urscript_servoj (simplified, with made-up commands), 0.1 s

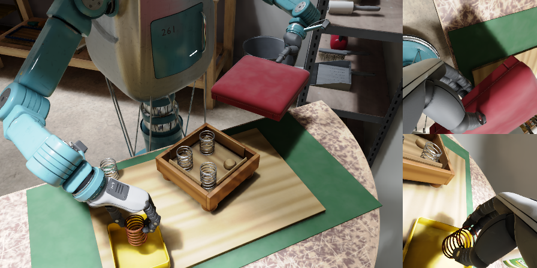R joints 26 54 1 87 79 -78 -44, 495 -439 861, 0 0 -100, 74 67 0, 34, tips 15 21 124, 22 70 126, 4 71 125. L joints 5 59 -8 124 101 -61 123, 391 174 921, 18 -98 4, -1 4 100, 35, tips 14 -23 124, 20 -73 125, 4 -74 125. Torso joints 264. Base. Camera 892 -621 1475, -54 51 -67, 69 72 -1
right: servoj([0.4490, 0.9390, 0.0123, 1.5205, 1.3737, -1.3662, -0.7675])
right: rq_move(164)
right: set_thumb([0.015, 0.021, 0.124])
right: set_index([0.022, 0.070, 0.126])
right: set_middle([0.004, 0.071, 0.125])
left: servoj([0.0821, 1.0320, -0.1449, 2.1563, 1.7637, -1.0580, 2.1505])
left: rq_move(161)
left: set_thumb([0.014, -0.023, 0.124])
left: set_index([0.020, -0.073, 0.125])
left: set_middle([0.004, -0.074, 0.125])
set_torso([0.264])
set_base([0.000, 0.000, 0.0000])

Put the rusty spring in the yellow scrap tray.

right: servoj([0.4386, 0.9395, 0.0173, 1.5238, 1.3742, -1.3623, -0.7694])
right: rq_move(203)
right: set_thumb([0.016, 0.037, 0.120])
right: set_index([0.021, 0.059, 0.123])
right: set_middle([0.004, 0.065, 0.124])
left: servoj([0.0775, 1.0291, -0.1412, 2.1543, 1.7706, -1.0558, 2.1427])
left: rq_move(201)
left: set_thumb([0.018, -0.061, 0.109])
left: set_index([0.020, -0.048, 0.117])
left: set_middle([0.005, -0.061, 0.121])
